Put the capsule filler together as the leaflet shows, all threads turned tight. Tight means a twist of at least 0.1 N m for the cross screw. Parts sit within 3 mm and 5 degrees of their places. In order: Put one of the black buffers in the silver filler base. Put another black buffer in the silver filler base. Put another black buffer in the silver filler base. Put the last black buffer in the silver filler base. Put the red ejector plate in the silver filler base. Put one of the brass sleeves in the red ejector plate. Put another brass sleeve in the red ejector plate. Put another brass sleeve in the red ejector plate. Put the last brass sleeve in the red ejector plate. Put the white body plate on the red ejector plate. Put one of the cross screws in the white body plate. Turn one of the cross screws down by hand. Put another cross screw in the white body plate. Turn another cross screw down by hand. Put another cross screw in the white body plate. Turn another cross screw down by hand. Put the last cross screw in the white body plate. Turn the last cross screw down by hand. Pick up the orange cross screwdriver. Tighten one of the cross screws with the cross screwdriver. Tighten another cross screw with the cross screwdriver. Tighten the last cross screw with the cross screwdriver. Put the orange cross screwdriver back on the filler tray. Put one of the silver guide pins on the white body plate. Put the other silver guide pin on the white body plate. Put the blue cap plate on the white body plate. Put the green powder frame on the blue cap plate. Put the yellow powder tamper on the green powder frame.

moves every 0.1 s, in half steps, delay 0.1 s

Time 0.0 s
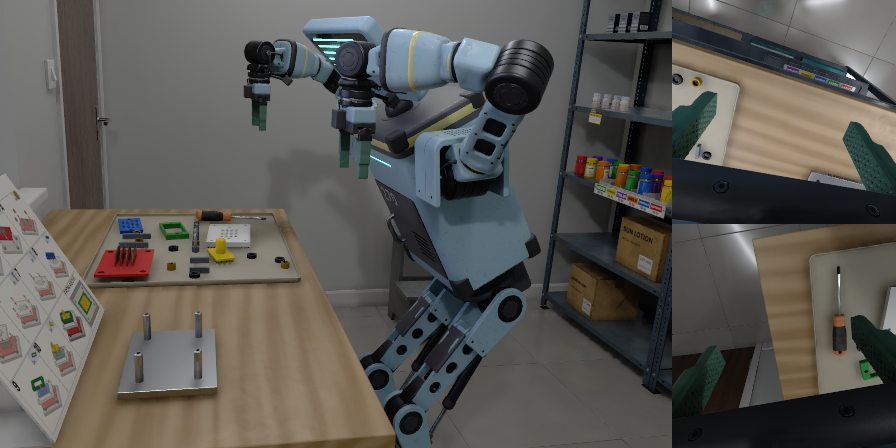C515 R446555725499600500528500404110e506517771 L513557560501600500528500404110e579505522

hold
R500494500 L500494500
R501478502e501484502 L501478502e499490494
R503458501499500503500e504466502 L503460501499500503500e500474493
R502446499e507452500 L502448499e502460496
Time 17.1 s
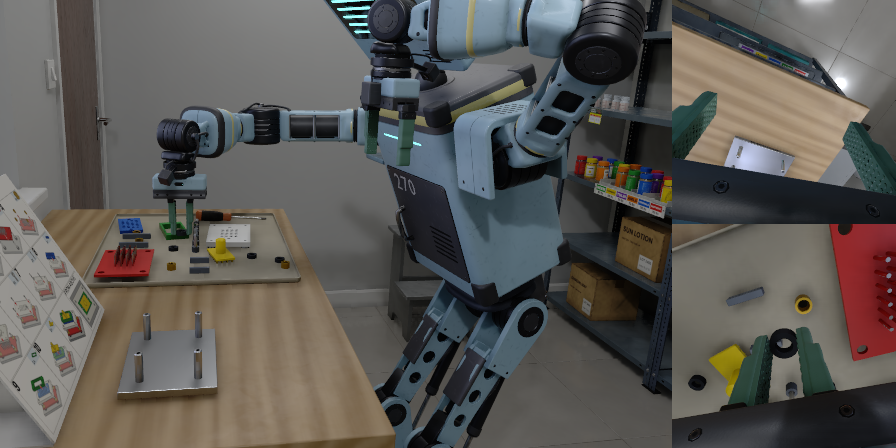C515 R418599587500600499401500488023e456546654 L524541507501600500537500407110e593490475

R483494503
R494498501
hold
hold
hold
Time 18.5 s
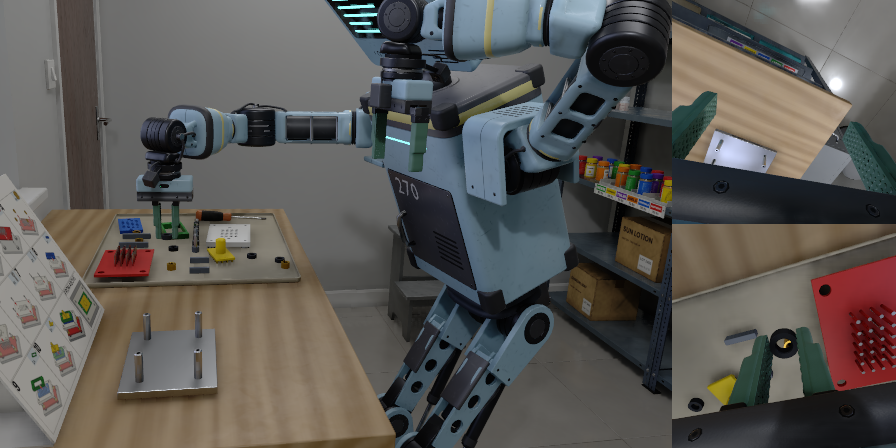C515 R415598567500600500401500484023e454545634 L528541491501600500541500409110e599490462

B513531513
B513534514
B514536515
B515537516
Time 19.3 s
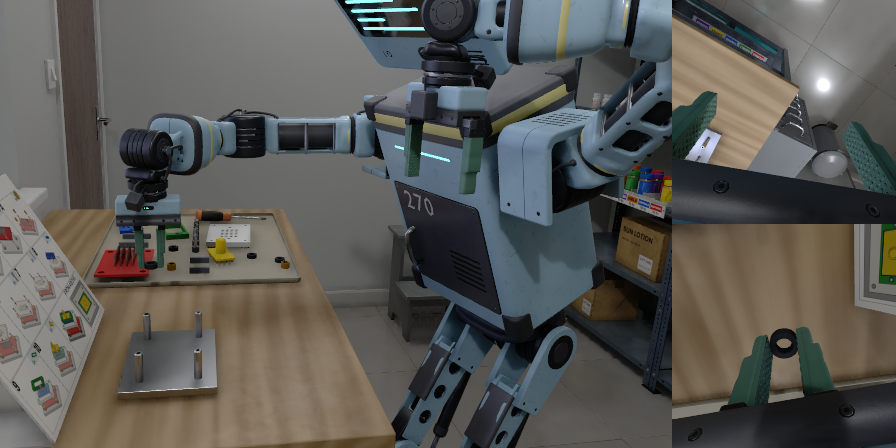C515 R420598522500600500403500476023e453545595 L539541456501600500548500413110e611490436

B516539517
R500500500 B515538516
B514537516
B514535516
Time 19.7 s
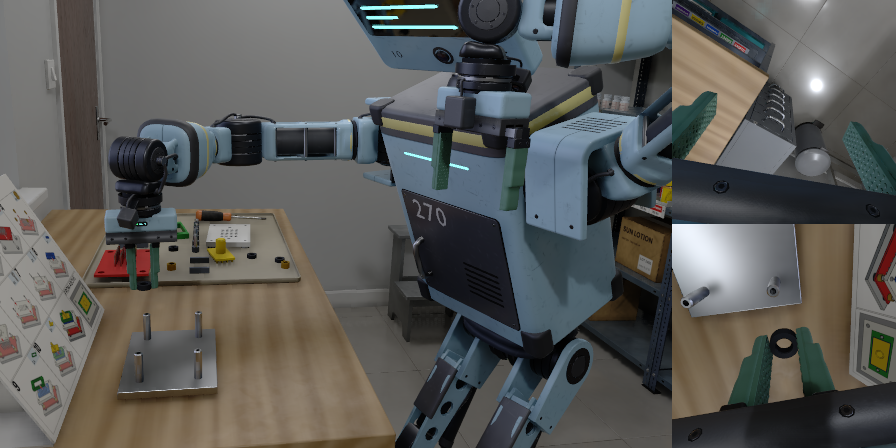C515 R425598493500600500405500470023e454545565 L548541434501600501553500415110e622490416

B514534515
B513531513
B512529512
B510526511
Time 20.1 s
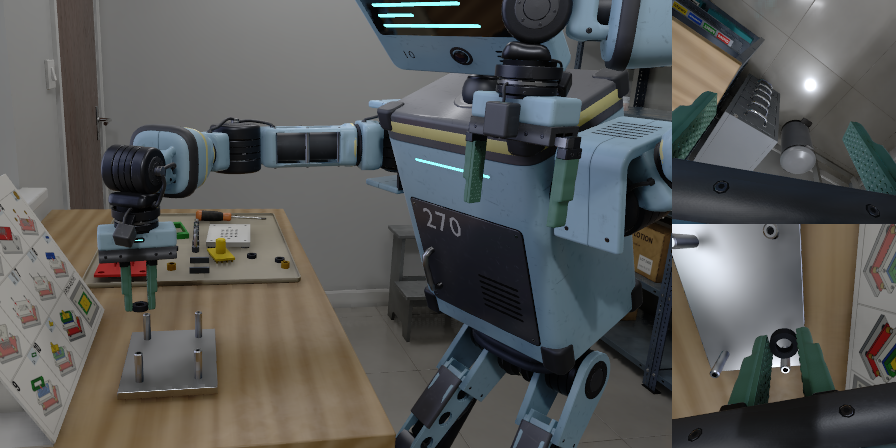C515 R429598474500600500406500467023e455545550 L554541420501600501556500417110e628490406

B509524510
B508520509
B507517508
B506513506
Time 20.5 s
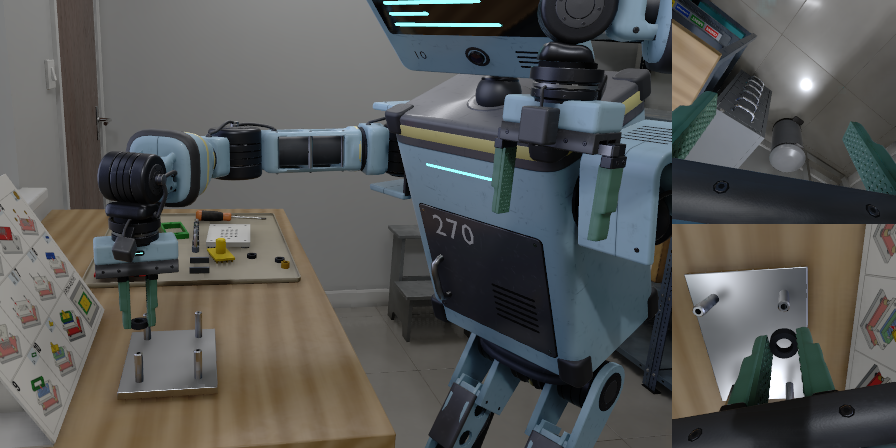C515 R434597460500600500407500464023e457545535 L560541409501600501559500419110e634490396

B504510504
B502506502
hold
hold
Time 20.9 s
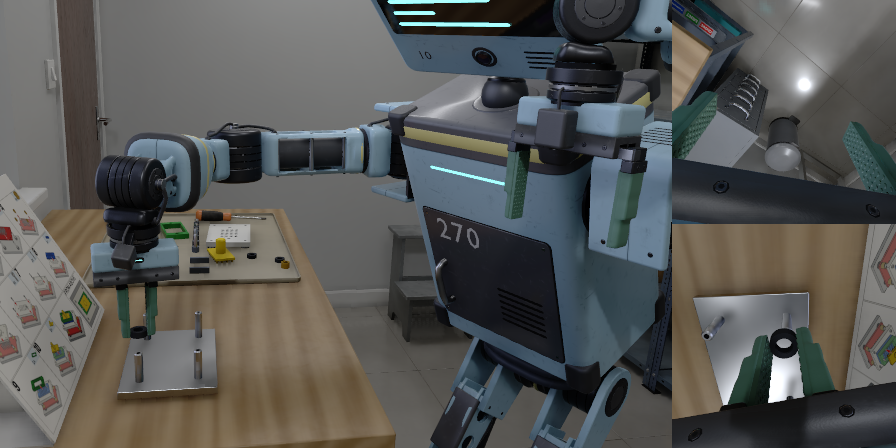C515 R435598454500600500407500463023e458545528 L562541405501600501560500420110e637490392

hold
hold
hold
hold
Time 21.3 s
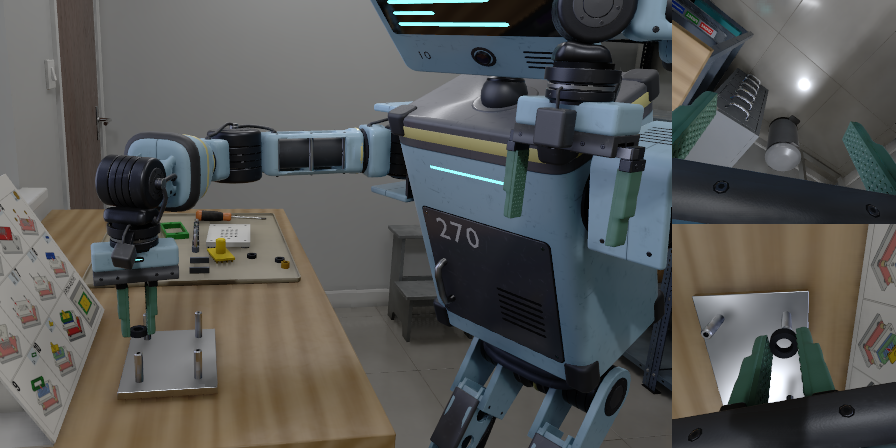C515 R435598455500600500407500463023e458545529 L561541405501600501560500420110e637490392

hold
R498502501
R496518505
R494532509
R494534509
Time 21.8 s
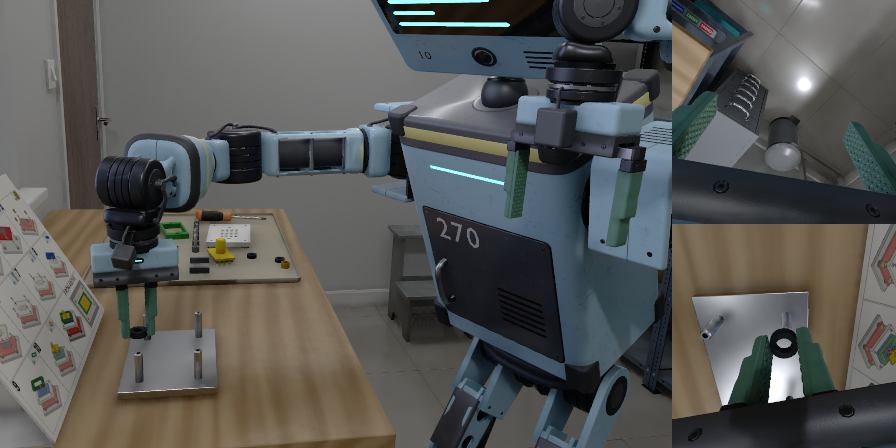C515 R434600455500600500407500463023e458547529 L562541405501600501560500420110e637490392

R497528502
R500526500
R502530499
R502546499
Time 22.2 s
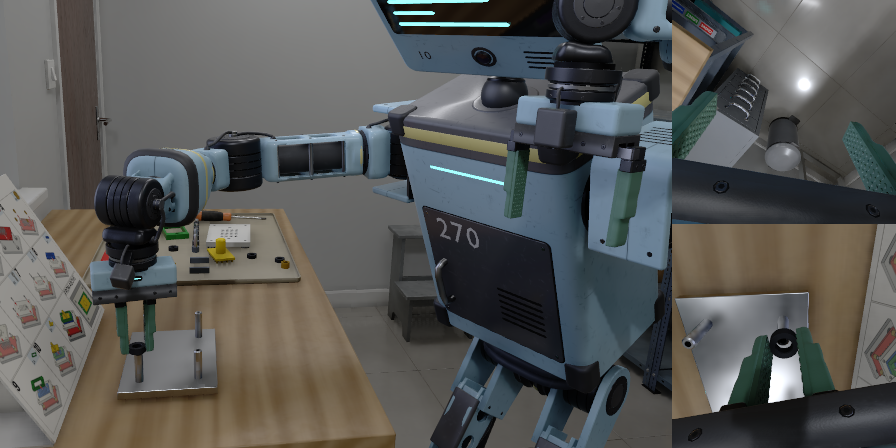C515 R434606456500600500407500463023e458549529 L561541405501600501560500420110e637490392

R499562498
R499548498
R501524497500500500514
hold
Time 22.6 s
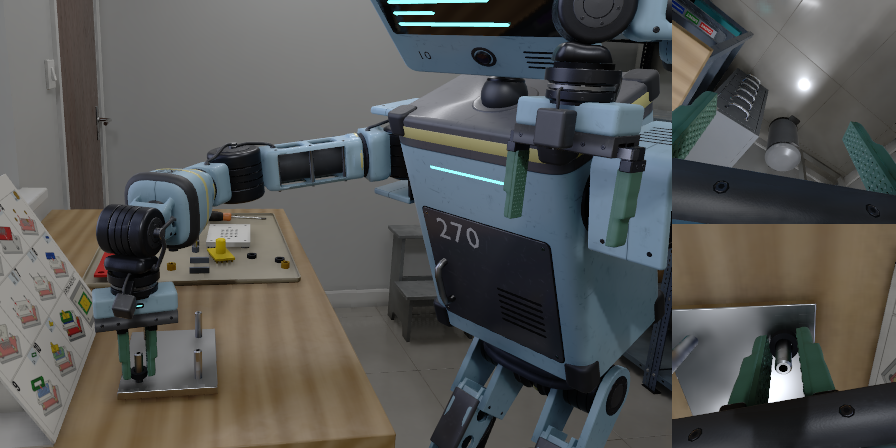C515 R434616456500600500407500463023e459554529 L561541405501600501560500420110e636490392

R499502498
hold
hold
hold
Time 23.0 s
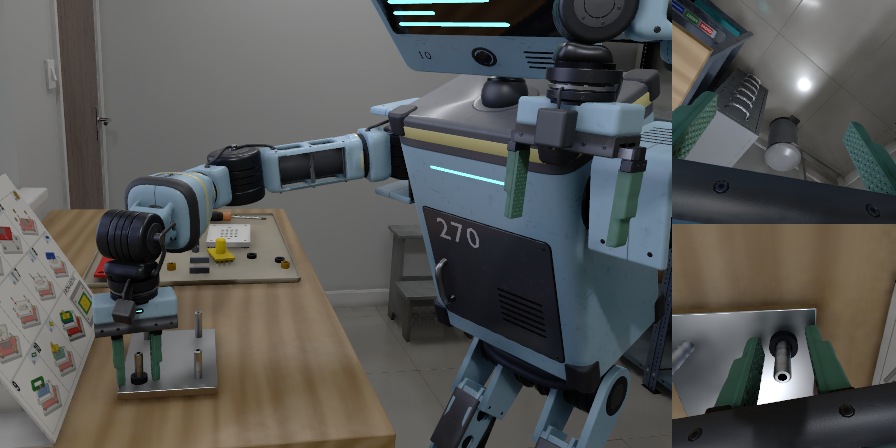C515 R434617456500600500407500463037e459554528 L561541405501600501560500420110e637490392

R500482500
R501462502
R503436512
R507422531500498500500
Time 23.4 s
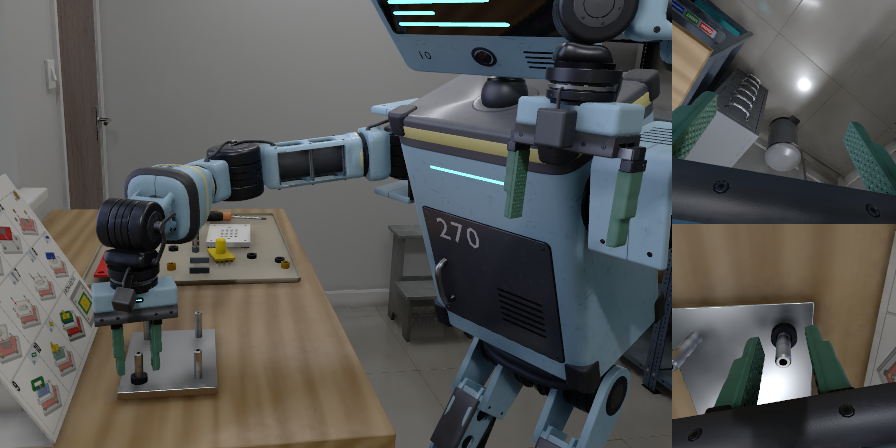C515 R434609457500600500407500463037e458551530 L561541405501600501560500420110e637490392

R514436562500490500500
R521466592500482500500
R524490609500478500500
R525500611500478500500
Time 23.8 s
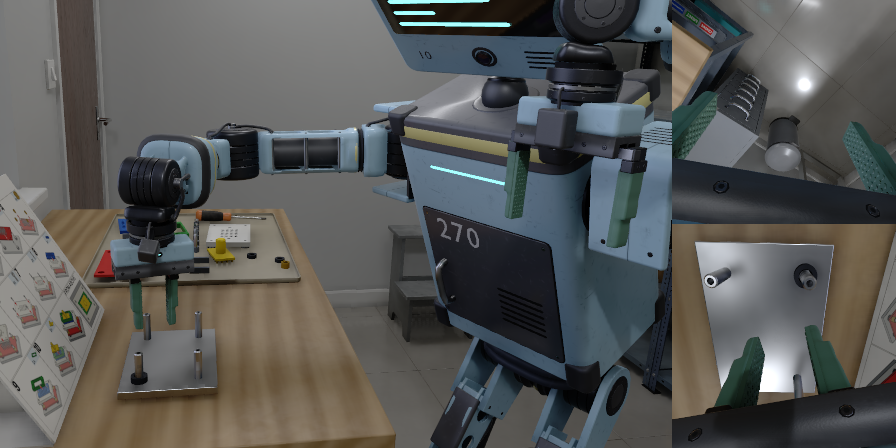C515 R437600471499600499411499455037e455547544 L561541405501600501560500420110e637490392

R528508612501478497500
R528508612501480497500
R526508613502480499500
R524506612502478499500
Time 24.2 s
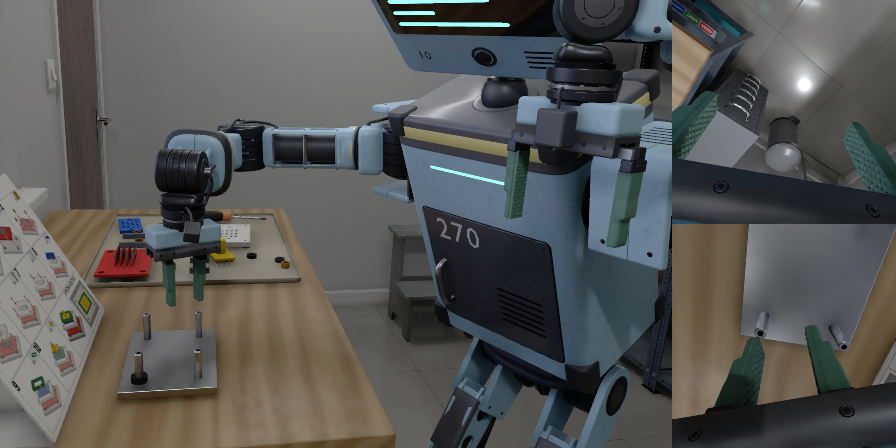C515 R444601498499600499420499440037e457547575 L561541405501600501560500420110e637490392

R522506613501476497500
R522506613499476498500
R519506612500478500500
R515506613502480499500
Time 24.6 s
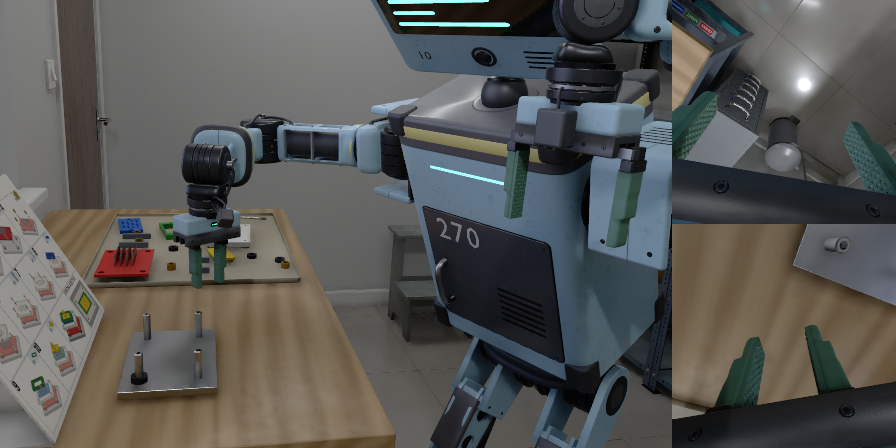C515 R448602522500600499432499427037e467546598 L561541405501600501560500420110e637490392

R510506613502482499500
R506506613500482500500
R503506613500482500500
R503506613502482499500
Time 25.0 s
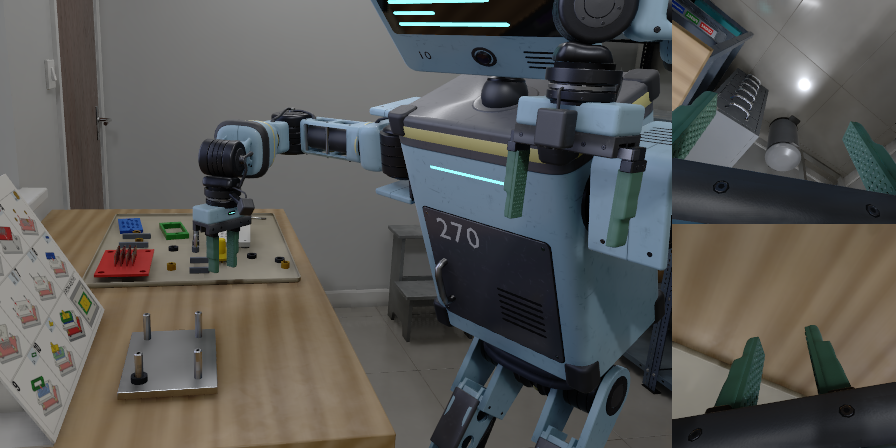C515 R450603544500600499441499419037e479544613 L561541405501600501560500420110e637490392

R511504610502482499500e587488566
R522504609500482500500e595490559
R532506607499482498500e600488554
R541506606500480500500e604484544
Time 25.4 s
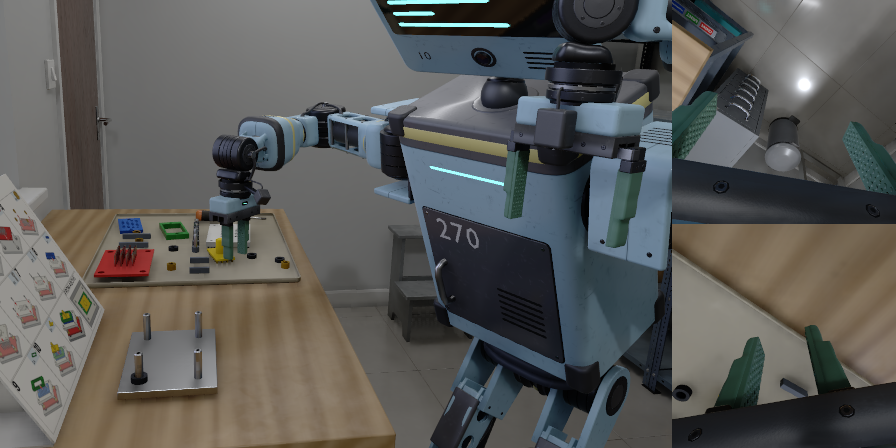C515 R453604568500600499452499412037e498541627 L561541405501600501560500420110e637490392

R549506604500476500500e613484539
R553504599500476500500e611484528
R554504593502478499500e606486520
R551504584502480499500e599488512
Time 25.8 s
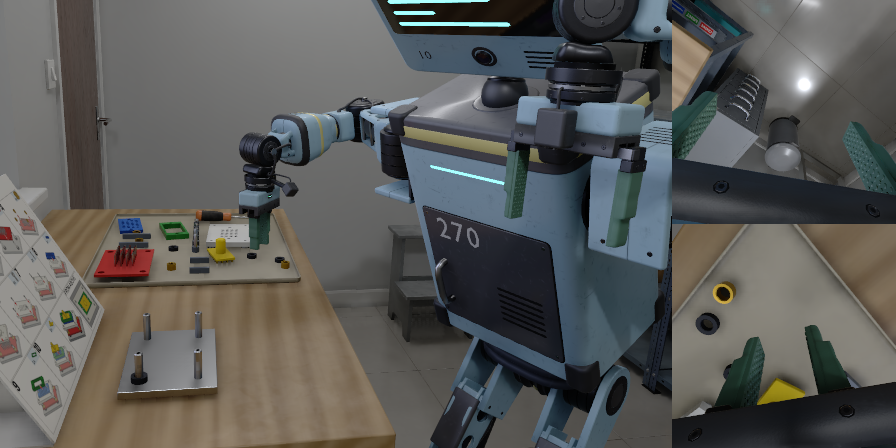C515 R466606592500600500469500405037e527537636 L562541405501600501560500420110e637490392

R540504562500484500500
R528502542500490500500
R514500519
R504502507
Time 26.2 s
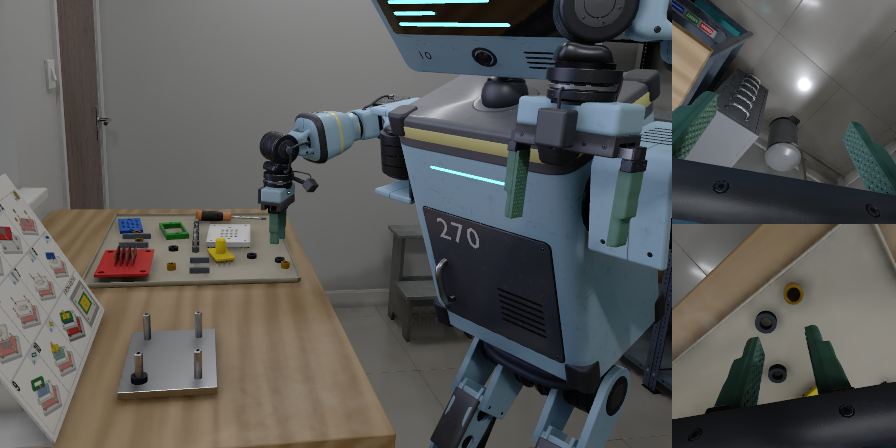C515 R472606602500600499477499403037e539535637 L562541405501600501560500420110e637490392

hold
hold
R501512509500490500500
R501526518500480500500
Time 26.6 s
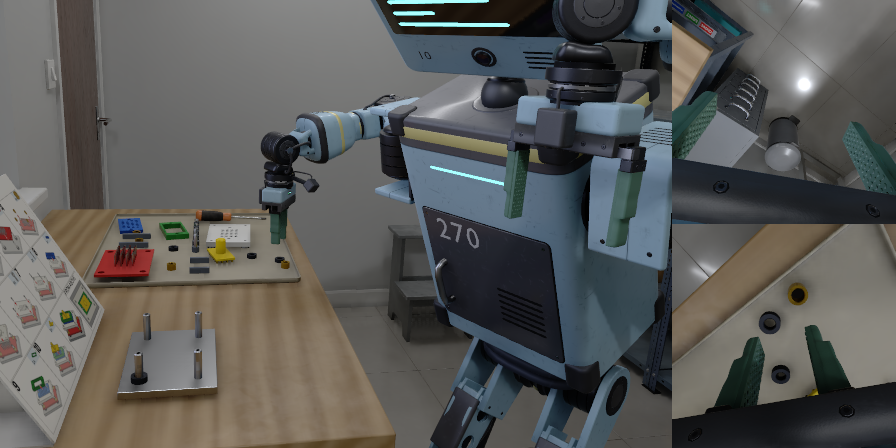C515 R472607602500600500478500402037e539535637 L561541405501600501560500420110e637490392

R501532521500478500500
R501532518500478500500e500508500
R502540511e493512500
R501544502500496500500e489512502
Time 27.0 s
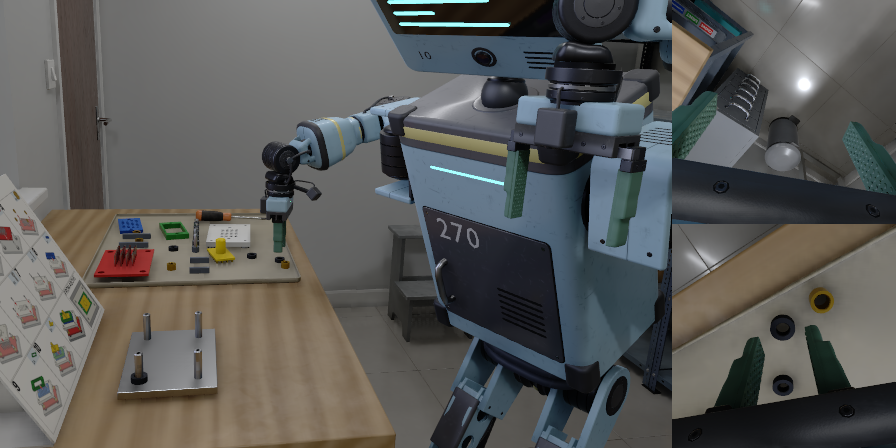C515 R473615607500600500494500400037e539536637 L561541405501600501560500420110e637490392

R499534498
R500520500
hold
hold
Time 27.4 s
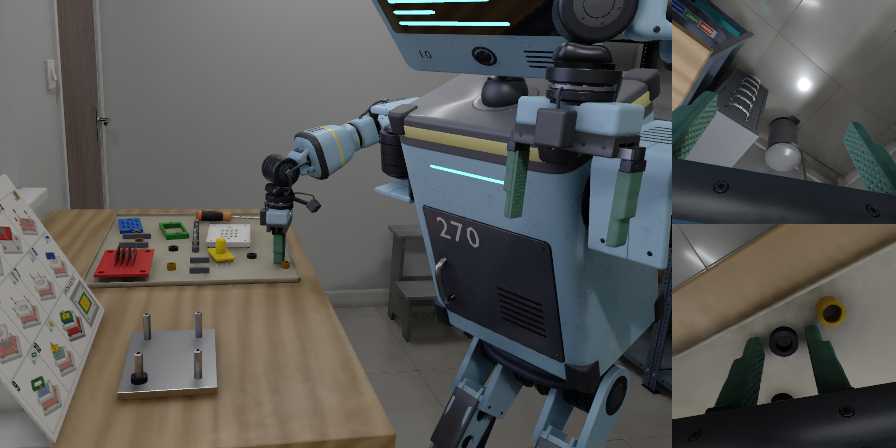C515 R473620606500600500494500400037e538537637 L561541405501600501560500420110e637490392

R500500500500500500481
hold
hold
hold
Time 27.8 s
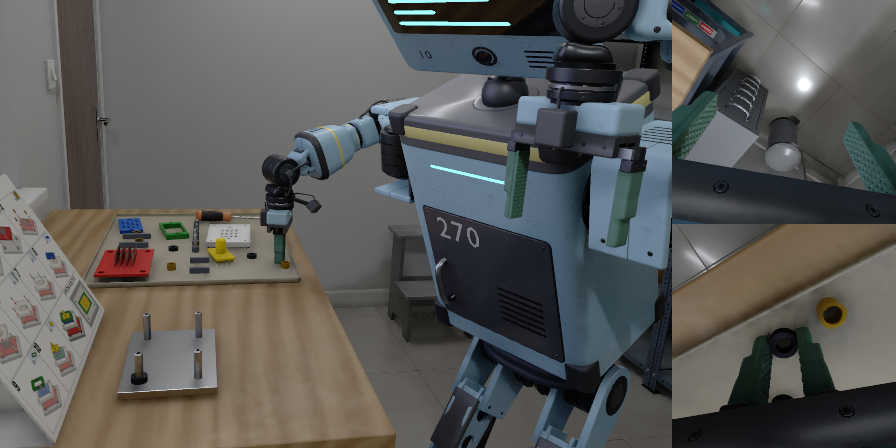C515 R473620606500600500494500400023e538537637 L561541405501600501560500420110e637490392

hold
R500500500500500500493
R500500500500500500504
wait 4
R499484498
R497464495
R486446478e496496500
R472438458e471500499
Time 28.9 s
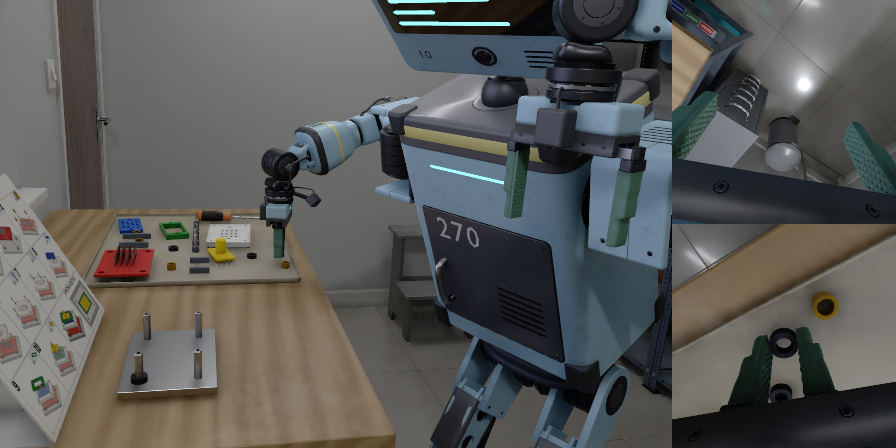C515 R472615606500600500494500400023e538536637 L561541405501600501560500420110e637490392

R458452434e437504496
R447474417e411510493
R443488406e395514485
R445492405e391514475
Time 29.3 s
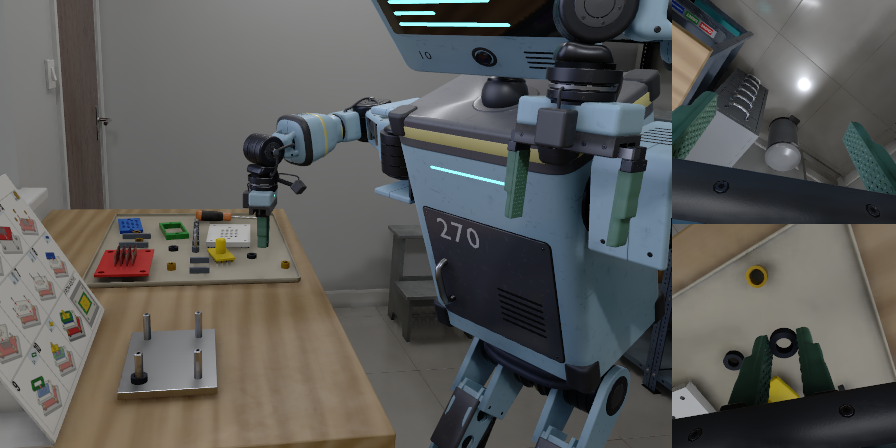C515 R461606588500600500494500400023e520538635 L561541405501600501560500420110e637490392

R452492403e393514467
R461492397501500502500e396514460
R471492394e402514454
R479492393
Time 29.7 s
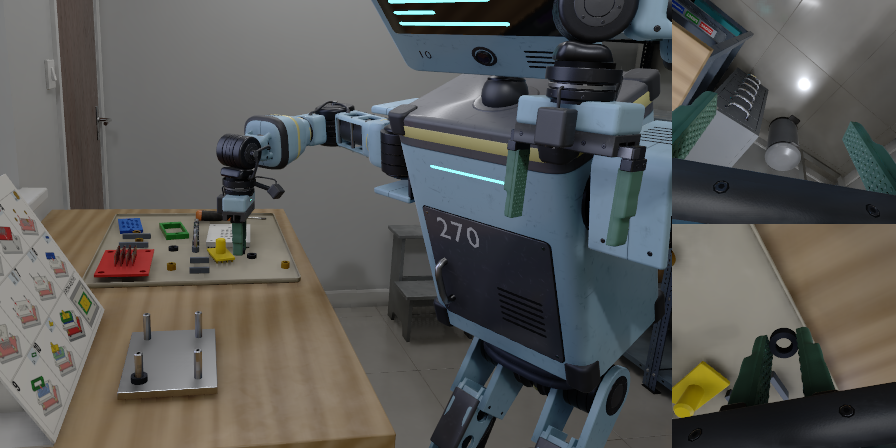C515 R453604569500600500494500400023e503540630 L561540405501600500560500420110e637490392

R491492393
R497490392
R504494392
R506494391
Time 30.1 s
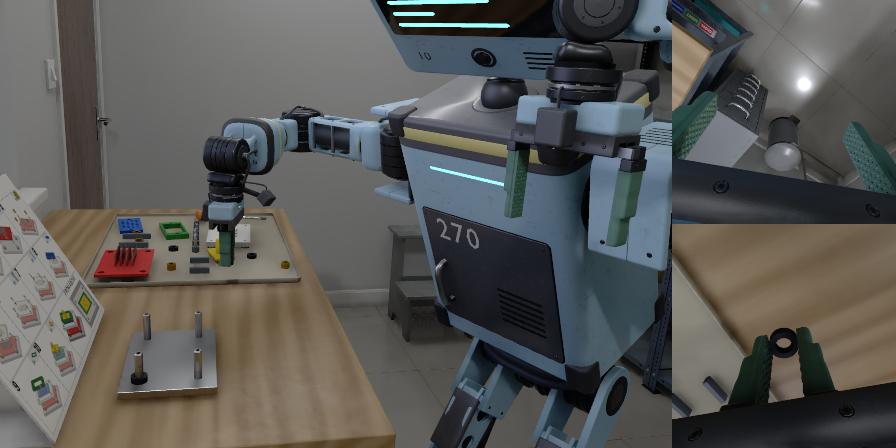C515 R451602542500600500494500400023e480544614 L561541405501600500560500420110e637490392

R506492391e427508415
R506492391e432502408
R506492391
R506492391
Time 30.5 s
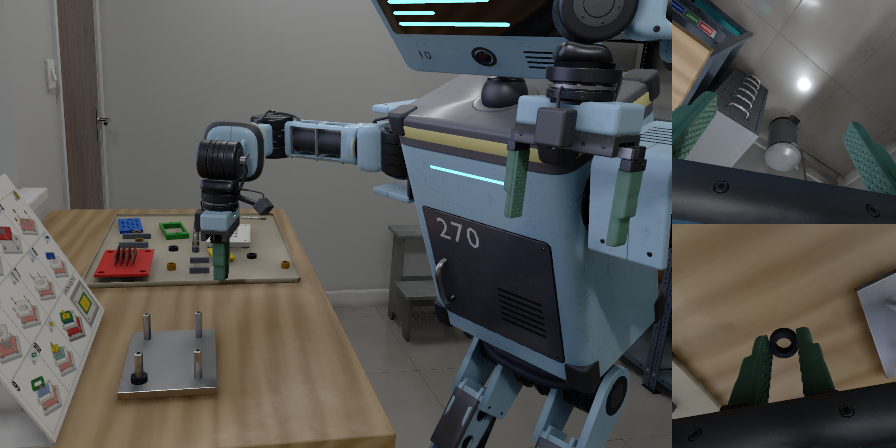C515 R452601522500600500494500400023e468545600 L561541405501600501560500420110e637490392

R503490390
R503492390
R506492391
R504492392
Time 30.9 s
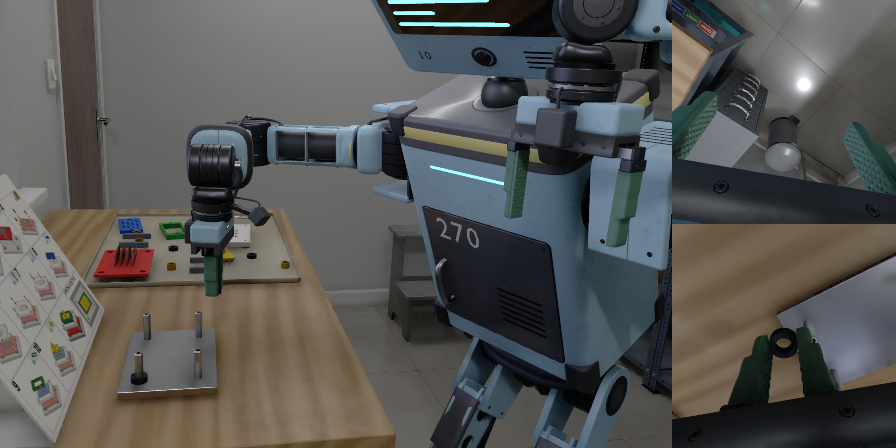C515 R453599495500600500494500400023e456547572 L561541405501600501560500420110e636490392

R503492390e486494392
R503492390e493490392
R502492396
R502494407
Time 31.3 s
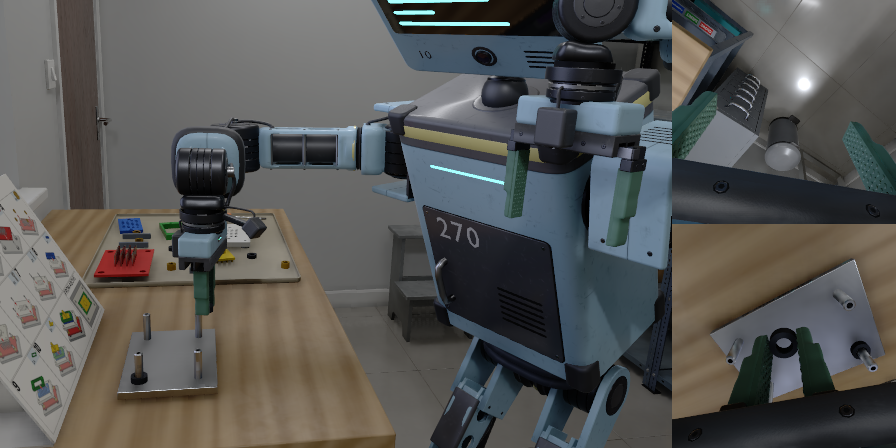C515 R454597474500600500494500400023e454545554 L561541405501600500560500420110e637490392

R501494429
R501496452
R500500477
hold
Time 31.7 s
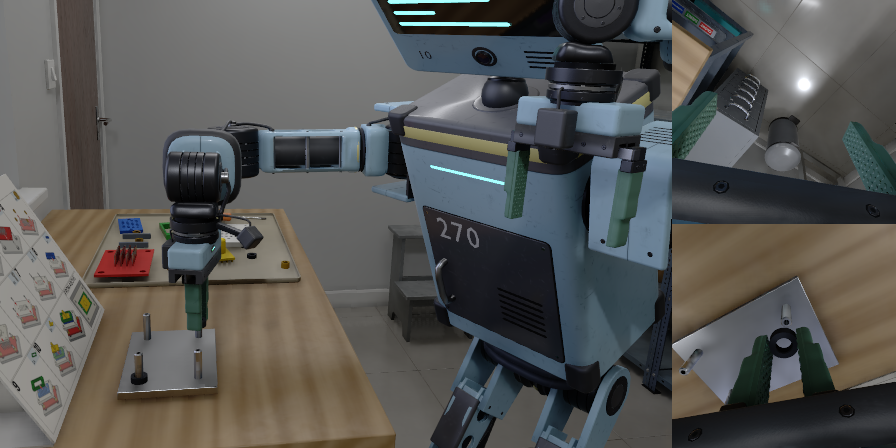C515 R454596460500600500494500400023e456545537 L561541405501600501560500420110e637490392

hold
R501500502
R501504502
R501524502
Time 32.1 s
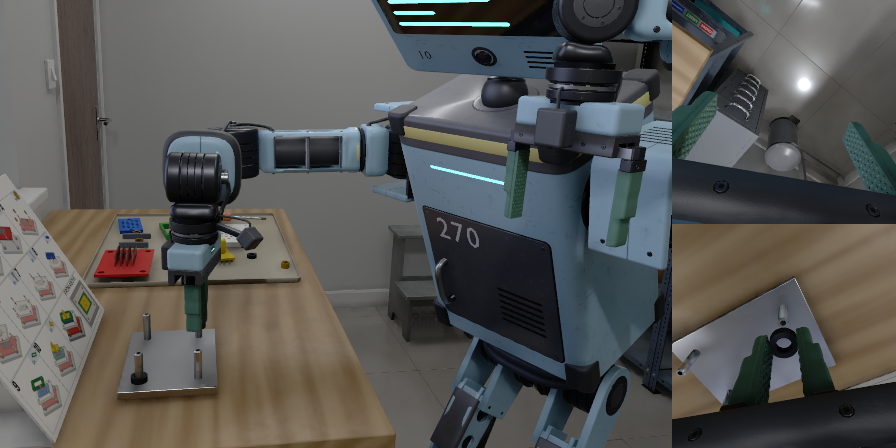C515 R454596460500600500494500400023e456545538 L561541405501600501560500420110e637490392

R501544502
R499542503
R498530501
R500526500
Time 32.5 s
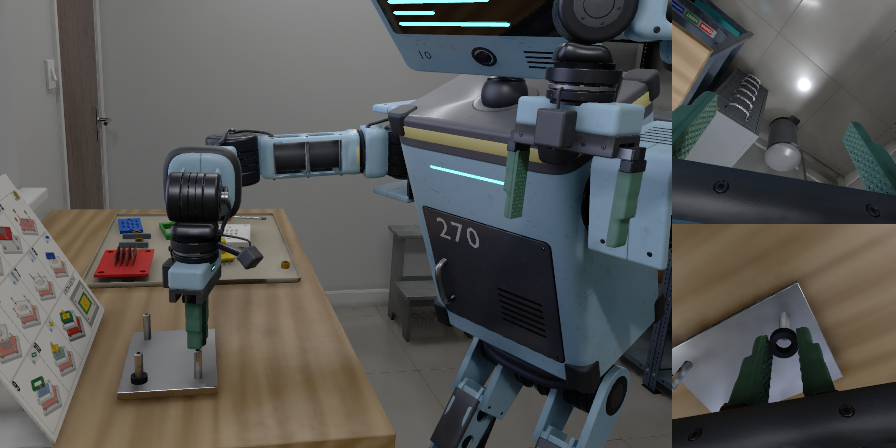C515 R454605461500600500494500400023e456549538 L561541405501600501560500420110e637490392

R502530499
R500546500
R500558500
R500546500
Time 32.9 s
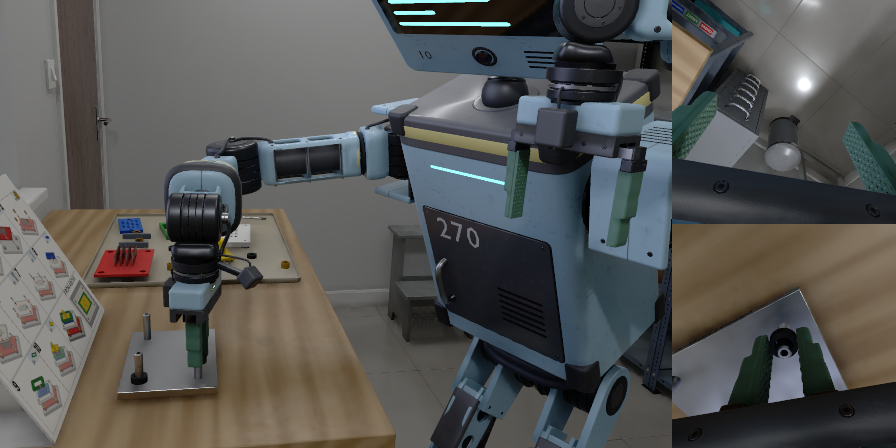C515 R454612461500600500494500400023e456552538 L562541405501600501560500420110e637490392

R500522500500500500514
R500506500
hold
hold
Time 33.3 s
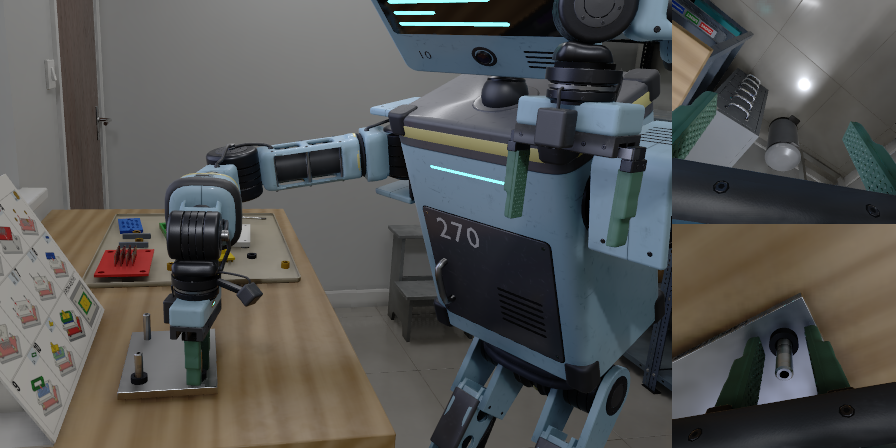C515 R454617461500600500494500400037e457555538 L561541405501600501560500420110e637490392

hold
R500500500
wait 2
R500484500
R501464502
R499438510
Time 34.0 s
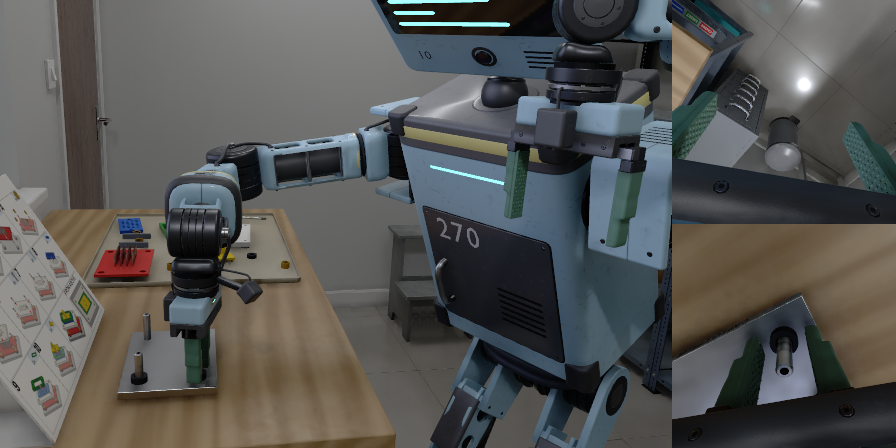C515 R454615461500600500494500400037e457555538 L561541405501600501560500420110e637490392

R499424526
R498436558500506500500
R497462588500512500500
R499486606502514499500e495486604
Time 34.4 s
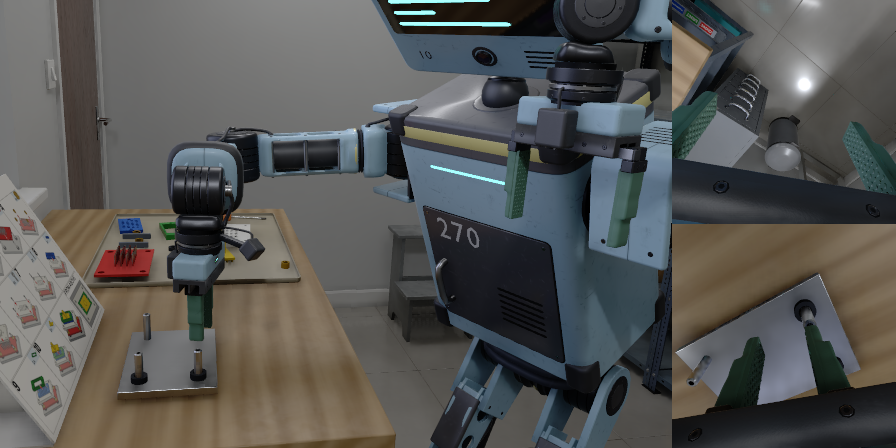C515 R454601469500600500491499400037e455549544 L562541405501600501560500420110e637490392

R499498610502514499500
R498504609502514499500
R498506609500514500500
R497506610500512500500
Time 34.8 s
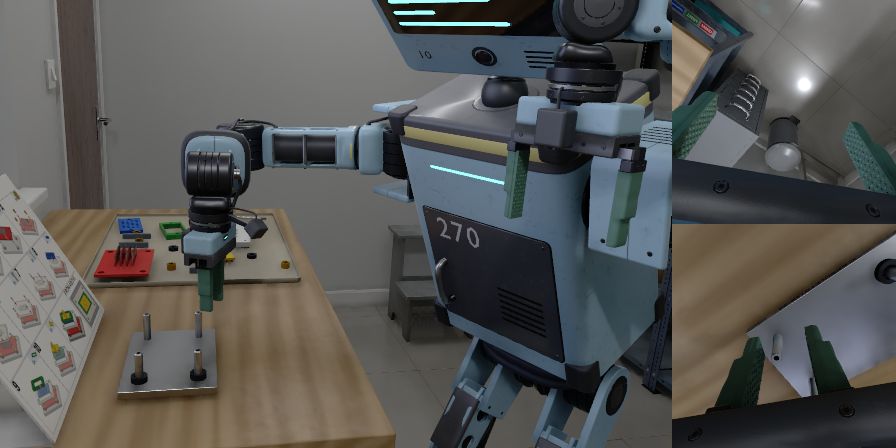C515 R454601496500600500480500402037e457547573 L561541405501600501560500420110e637490392

R497506610502514499500
R495504611502514499500
R494504609502514499500
R492504610500512500500
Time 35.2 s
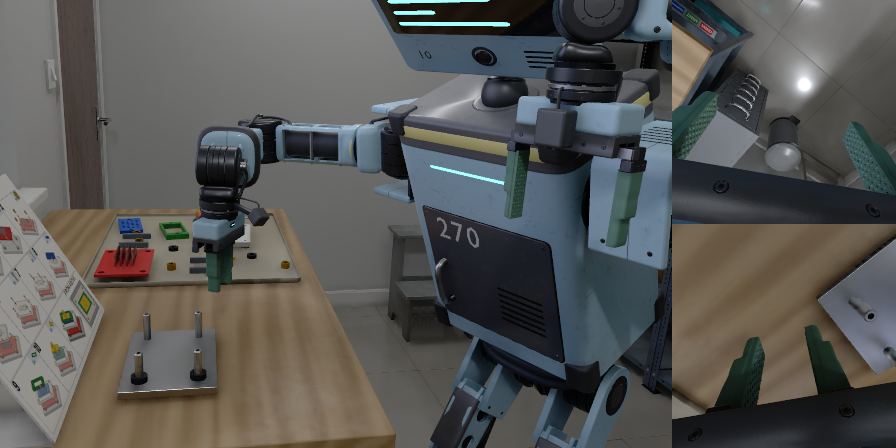C515 R453602520500600500470500405037e466546596 L561541405501600501560500420110e637490392

R491506608500512500500
R489506609500512500500
R489504609502512499500
R491504608502512499500
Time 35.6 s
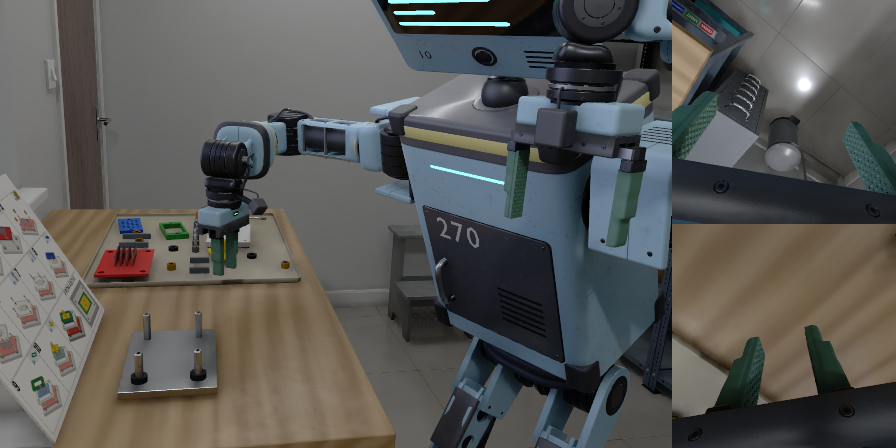C515 R451603543500600500461500408037e481544615 L561541405501600501560500420110e637490392

R494504609500512500500
R498504609500510500500e583488560
R504506610500510500500e581494549
R507506608500512500500e582494542
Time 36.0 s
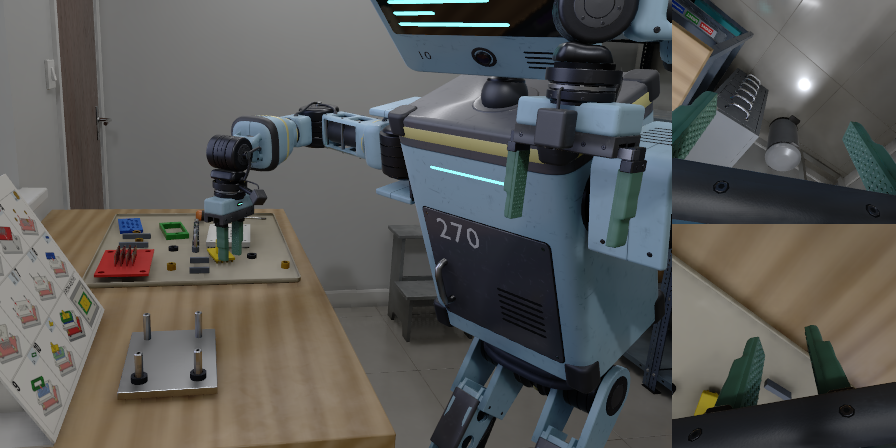C515 R451604567500600500454500411037e498541627 L562541405501600501560500420110e637490392

R509504607500516500500e580488536
R513506609502516499500e579490529
R512502608500516500500e576490524
R514506604502514499500e567492518
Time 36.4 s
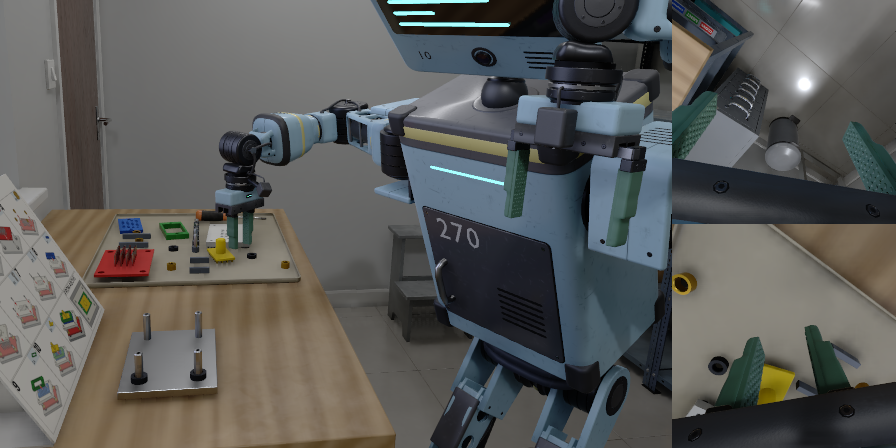C515 R453605591500600499444500417037e516539634 L561541405501600501560500420110e637490392

R512504593500512500500e557492512
R510502571500508500500e546494510
R507500547501506502500e525498503
R505502523
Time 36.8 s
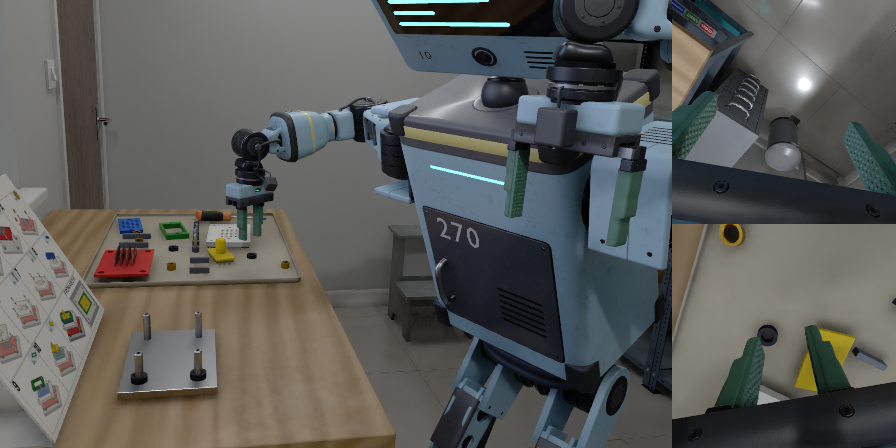C515 R455606606500600499439499421037e524538636 L562541405501600501560500420110e637490392

hold
hold
hold
R498532515502510499500
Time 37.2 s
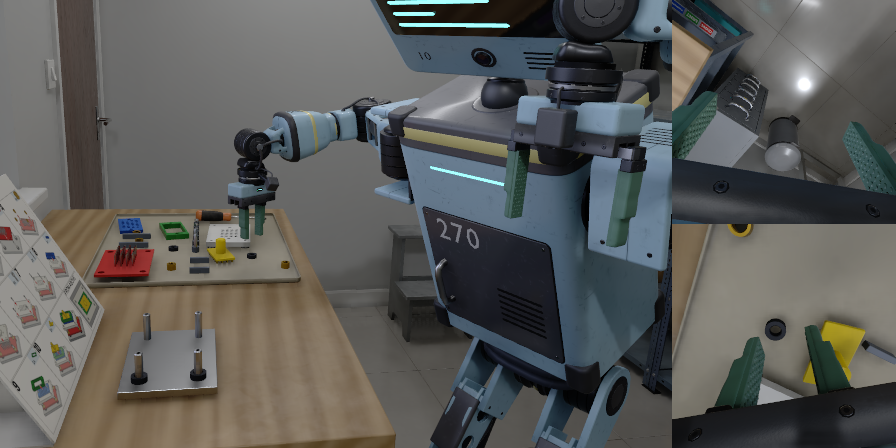C515 R456606607500600500438500421037e526537636 L561541405501600501560500420110e637490392

R495564531502518499500
R497564525499514498500
R499544510e493512500
R500526500
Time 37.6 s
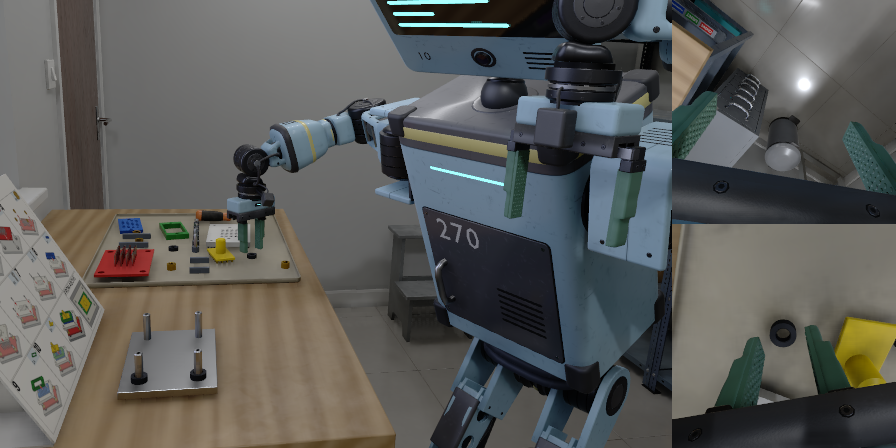C515 R455618612501600500432500427037e524539636 L561541405501600501560500420110e637490392

R501516497
R502508499
hold
hold
